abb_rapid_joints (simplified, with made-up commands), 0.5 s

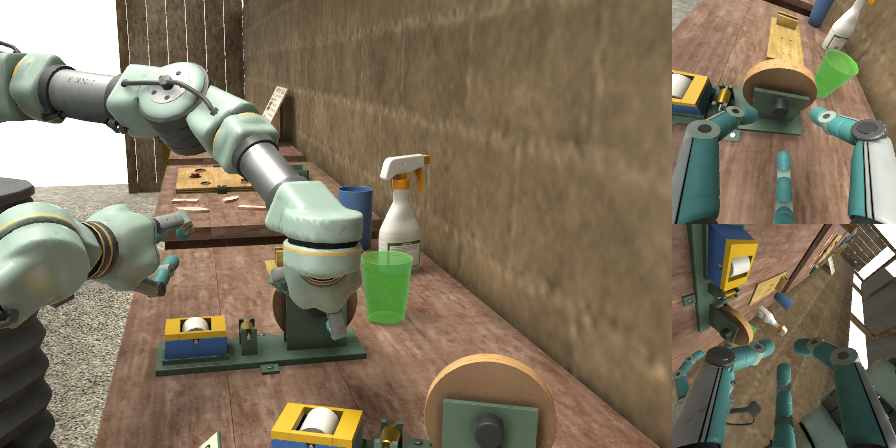R joints 43 26 -55 118 -109 48 129, 397 114 202, 0 98 -21, -19 20 96, 27, tips 0 -21 146, 19 11 147, -19 11 146. L joints 90 -6 -138 41 -135 139 52, 566 219 117, -25 80 -55, 51 59 63, 66, tips 0 41 146, 35 -21 147, -35 -21 146. Torso joints 428. Base. Camera 826 -623 420, -27 94 -23, 96 28 0
T_ROB_R: MoveAbsJ [42.6,25.6,-55.0,117.9,-109.0,48.4,129.4], v10, fine, tool0;
T_ROB_R: g_MoveTo 27.2;
T_ROB_R: Set_thumb [0.0,-21.3,146.1];
T_ROB_R: Set_index [18.8,10.8,146.5];
T_ROB_R: Set_middle [-19.0,10.7,146.3];
T_ROB_L: MoveAbsJ [90.0,-5.9,-138.4,40.8,-134.8,138.8,52.1], v10, fine, tool0;
T_ROB_L: g_MoveTo 65.8;
T_ROB_L: Set_thumb [0.0,41.0,146.5];
T_ROB_L: Set_index [35.3,-20.8,146.6];
T_ROB_L: Set_middle [-35.2,-20.5,146.3];
Set_torso [428.3];
Set_base [0.0,0.0,0.0];

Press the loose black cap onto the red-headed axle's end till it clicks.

T_ROB_R: g_MoveTo 27.4;
T_ROB_R: Set_thumb [0.0,-22.0,146.3];
T_ROB_R: Set_index [18.5,11.1,146.8];
T_ROB_R: Set_middle [-19.1,10.7,146.3];
T_ROB_L: MoveAbsJ [90.1,-5.4,-138.1,41.8,-134.9,138.6,52.9], v10, fine, tool0;
T_ROB_L: Set_thumb [0.0,41.7,146.7];
T_ROB_L: Set_index [36.0,-21.5,146.7];
T_ROB_L: Set_middle [-35.1,-20.6,146.2];
Set_base [-0.1,0.2,0.0];
